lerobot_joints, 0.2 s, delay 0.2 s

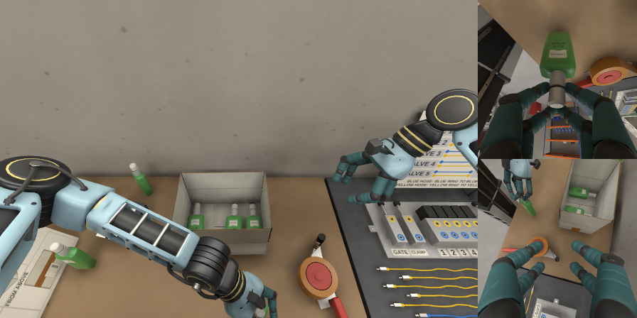R joints 29 60 -17 111 100 -102 23, 401 -251 347, -13 49 -86, 97 26 0, 40, tips 19 -28 131, 19 28 131, -19 28 131, -19 -28 131. L joints 74 25 -118 127 -117 38 79, 183 -58 177, -27 -50 -82, 89 -47 0, 18, tips 19 17 130, 19 -17 131, -19 -5 129, -19 5 130. Torso joints 919. Base. Head 0 49. Camera 132 -2 756, 66 0 -75, 0 -100 0
{"right_j1.pos": 28.9, "right_j2.pos": 60.5, "right_j3.pos": -17.4, "right_j4.pos": 110.7, "right_j5.pos": 99.6, "right_j6.pos": -102.0, "right_j7.pos": 22.6, "right_grip.pos": 36, "right_thumb_x.pos": 18.8, "right_thumb_y.pos": -28.0, "right_thumb_z.pos": 131.0, "right_index_x.pos": 18.6, "right_index_y.pos": 28.5, "right_index_z.pos": 131.4, "right_middle_x.pos": -18.6, "right_middle_y.pos": 27.6, "right_middle_z.pos": 130.6, "right_ring_x.pos": -18.6, "right_ring_y.pos": -28.1, "right_ring_z.pos": 131.2, "left_j1.pos": 74.3, "left_j2.pos": 25.2, "left_j3.pos": -118.0, "left_j4.pos": 126.6, "left_j5.pos": -116.8, "left_j6.pos": 38.4, "left_j7.pos": 78.6, "left_grip.pos": 16, "left_thumb_x.pos": 18.5, "left_thumb_y.pos": 16.8, "left_thumb_z.pos": 129.9, "left_index_x.pos": 18.6, "left_index_y.pos": -17.3, "left_index_z.pos": 130.6, "left_middle_x.pos": -18.6, "left_middle_y.pos": -5.0, "left_middle_z.pos": 129.5, "left_ring_x.pos": -18.6, "left_ring_y.pos": 4.8, "left_ring_z.pos": 129.6, "t1.pos": 919.0, "forward.pos": 0.0, "left.pos": 0.0, "turn_left.pos": 0.0, "pan.pos": 0.0, "tilt.pos": 48.7}

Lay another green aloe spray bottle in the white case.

{"right_j1.pos": 29.0, "right_j2.pos": 60.5, "right_j3.pos": -17.4, "right_j4.pos": 110.7, "right_j5.pos": 99.7, "right_j6.pos": -102.1, "right_j7.pos": 22.7, "right_grip.pos": 36, "right_thumb_x.pos": 18.8, "right_thumb_y.pos": -28.3, "right_thumb_z.pos": 130.8, "right_index_x.pos": 18.6, "right_index_y.pos": 28.4, "right_index_z.pos": 131.5, "right_middle_x.pos": -18.6, "right_middle_y.pos": 27.8, "right_middle_z.pos": 130.7, "right_ring_x.pos": -18.6, "right_ring_y.pos": -27.7, "right_ring_z.pos": 130.8, "left_j1.pos": 84.2, "left_j2.pos": 29.3, "left_j3.pos": -104.8, "left_j4.pos": 141.6, "left_j5.pos": -115.8, "left_j6.pos": 55.2, "left_j7.pos": 108.0, "left_grip.pos": 3, "left_thumb_x.pos": 18.5, "left_thumb_y.pos": -2.6, "left_thumb_z.pos": 121.1, "left_index_x.pos": 18.6, "left_index_y.pos": 14.7, "left_index_z.pos": 112.6, "left_middle_x.pos": -18.6, "left_middle_y.pos": 22.3, "left_middle_z.pos": 110.8, "left_ring_x.pos": -18.6, "left_ring_y.pos": -22.5, "left_ring_z.pos": 110.8, "t1.pos": 918.3, "forward.pos": -0.2, "left.pos": 0.0, "turn_left.pos": 0.0, "pan.pos": -0.1, "tilt.pos": 48.7}
